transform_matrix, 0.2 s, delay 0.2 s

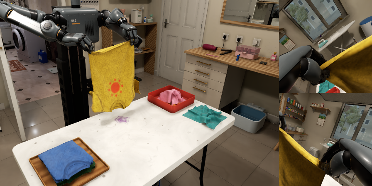R 543 -206 449, 28 51 -81, 83 30 47, 0, tips 18 44 121, 24 58 124, 6 52 123, -14 43 56. L 543 86 451, 34 0 -94, -94 1 -34, 0, tips 18 -44 121, 25 -59 125, 6 -54 123, -14 -43 56. Base. Camera 1512 -776 735, -64 63 -43, 69 72 4
right matrix: -0.485 0.828 0.281 0.543 0.807 0.300 0.509 -0.206 0.337 0.474 -0.814 0.449; gripper: 0.000; thumb: 0.018 0.044 0.121; index: 0.024 0.058 0.124; middle: 0.006 0.052 0.123; ring: -0.014 0.043 0.056
left matrix: -0.008 -0.942 0.336 0.543 -1.000 0.009 0.001 0.086 -0.004 -0.335 -0.942 0.451; gripper: 0.000; thumb: 0.018 -0.044 0.121; index: 0.025 -0.059 0.125; middle: 0.006 -0.054 0.123; ring: -0.014 -0.043 0.056
base: 0.000 0.000 0.000

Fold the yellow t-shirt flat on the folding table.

right matrix: -0.485 0.827 0.285 0.540 0.808 0.298 0.508 -0.206 0.335 0.477 -0.813 0.450; thumb: 0.019 0.055 0.116; index: 0.023 0.048 0.120; middle: 0.006 0.047 0.120; ring: -0.013 0.043 0.056
left matrix: -0.008 -0.941 0.338 0.541 -1.000 0.009 0.000 0.087 -0.003 -0.338 -0.941 0.453; thumb: 0.019 -0.056 0.116; index: 0.024 -0.048 0.121; middle: 0.006 -0.049 0.120; ring: -0.013 -0.043 0.056
